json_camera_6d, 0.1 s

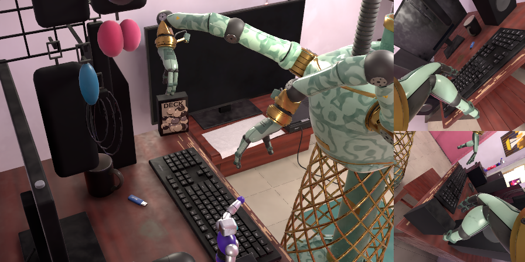R -89 -137 1403, -19 84 51, 28 55 -79, 62, tips 13 2 105, 18 77 106, 3 77 105. L 145 66 1162, 1 82 57, 90 -26 36, 81, tips 13 10 103, 18 -89 104, 3 -89 105. Camera 861, -1 -82 -57
{"right": {"position": [-0.089, -0.137, 1.403], "rotation": [0.942, 0.013, 0.337, 0.276, 0.545, -0.792], "gripper": 0.062, "thumb": [0.013, 0.002, 0.105], "index": [0.018, 0.077, 0.106], "middle": [0.003, 0.077, 0.105]}, "left": {"position": [0.145, 0.066, 1.162], "rotation": [-0.441, -0.511, 0.738, 0.898, -0.258, 0.358], "gripper": 0.081, "thumb": [0.013, 0.010, 0.103], "index": [0.018, -0.089, 0.104], "middle": [0.003, -0.089, 0.105]}}

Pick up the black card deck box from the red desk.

{"right": {"position": [-0.088, -0.131, 1.406], "rotation": [0.943, 0.014, 0.333, 0.272, 0.545, -0.793], "gripper": 0.060, "thumb": [0.013, 0.004, 0.105], "index": [0.018, 0.075, 0.106], "middle": [0.003, 0.075, 0.105]}, "left": {"position": [0.145, 0.066, 1.162], "rotation": [-0.441, -0.511, 0.738, 0.898, -0.257, 0.358], "gripper": 0.081, "thumb": [0.013, 0.010, 0.103], "index": [0.018, -0.089, 0.104], "middle": [0.003, -0.089, 0.105]}}
